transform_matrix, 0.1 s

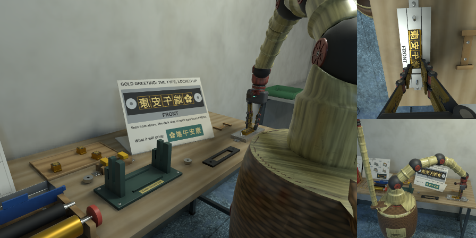R 305 -697 845, 0 1 -100, 98 -21 0, 23. Base. Camera 95 528 1229, 44 -85 -30, -88 -48 6
matrix: 0.213 0.977 0.003 0.305 0.977 -0.213 0.008 -0.697 0.008 0.001 -1.000 0.845; gripper: 0.023
base: 0.000 0.000 0.000

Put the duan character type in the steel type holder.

matrix: 0.213 0.977 0.003 0.304 0.977 -0.213 0.009 -0.696 0.009 0.001 -1.000 0.842; gripper: 0.013
